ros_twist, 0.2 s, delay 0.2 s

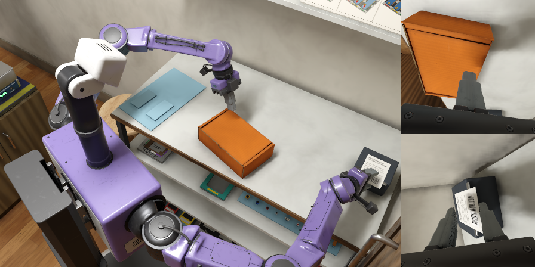R 718 -439 94, 89 -9 -44, -45 -13 -88, 39. L 566 44 135, 2 -38 -93, 100 3 1, 0. Base. Camera -122 -623 1131, 40 49 -77, 77 -63 0

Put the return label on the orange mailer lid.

right_twist: {linear: {x: 0.000, y: 0.000, z: 0.000}, angular: {x: 0.00, y: 0.00, z: 0.00}}
right_gripper: {position: 0.000}
left_twist: {linear: {x: 0.000, y: 0.000, z: 0.000}, angular: {x: 0.00, y: 0.00, z: 0.00}}
left_gripper: {position: 0.000}
cmd_vel: {linear: {x: 0.000, y: 0.000}, angular: {z: 0.00}}
